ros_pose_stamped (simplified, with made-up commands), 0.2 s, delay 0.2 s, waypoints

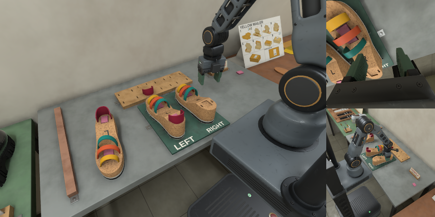R 409 -36 137, 0 0 -100, -37 -93 0, 64. Base. Camera -24 498 555, 63 -41 -66, -58 -81 -5
pose: {position: {x: 0.4093, y: -0.0361, z: 0.1371}, orientation: {x: 0.982, y: -0.190, z: 0.002, w: 0.001}}
gripper: {position: 0.0639}
base: {forward: 0.0000, left: 0.0000, turn_left: 0.000}

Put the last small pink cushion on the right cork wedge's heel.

pose: {position: {x: 0.4371, y: -0.1835, z: 0.1049}, orientation: {x: 0.886, y: -0.463, z: -0.001, w: 0.003}}
gripper: {position: 0.0409}
base: {forward: -0.0009, left: 0.0000, turn_left: 0.000}
